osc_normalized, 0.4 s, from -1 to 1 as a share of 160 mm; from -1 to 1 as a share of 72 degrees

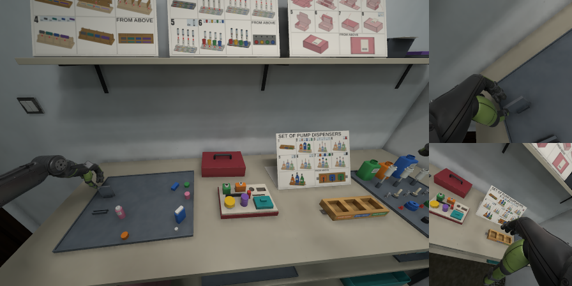R 333 -334 464, -1 0 -100, 100 0 -1, 96, tips 15 -12 123, 21 106 124, 4 106 125, -13 107 122, -28 104 102. L 493 638 107, 1 0 -100, -96 -29 -1, 19, tips 15 -30 125, 23 -63 126, 6 -64 125, -10 -40 66, -21 -39 59. Base. Head 10 30. Camera 111 16 606, 85 15 -50, 17 -99 0

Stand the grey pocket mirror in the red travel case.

[0.000, 0.000, 0.000, 0.000, 0.000, 0.000, -1.00, 0.000, 0.000, 0.000, 0.000, 0.000, 0.000, 0.000, 0.000, 0.000, 0.000, 0.000, 0.000, 0.000, 0.000, 0.000, 0.003, -0.013, 0.001, 0.000, 0.000, 0.000, 0.62, 0.000, 0.000, 0.000, 0.000, 0.000, 0.000, 0.000, 0.000, 0.000, 0.000, 0.000, 0.000, 0.000, 0.000, 0.000, 0.000, 0.000, 0.000, 0.000, 0.000]
